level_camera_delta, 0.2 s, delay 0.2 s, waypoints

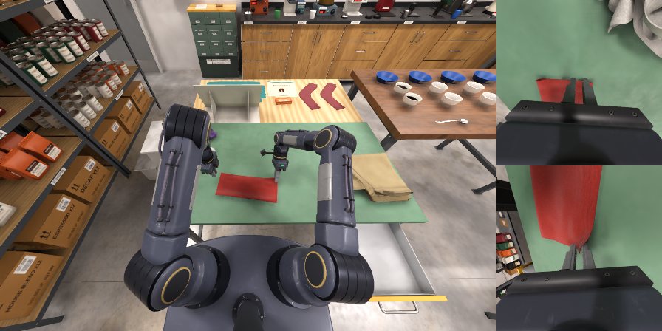R 150 769 447, -7 86 -50, -8 50 86, 11. L -178 739 465, 11 99 -1, 15 0 99, 12. Base. Head 0 55. Camera 1591, 0 82 57, 100 0 0

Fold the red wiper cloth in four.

R501500517508500500507 L500500500500501498500 B501501500
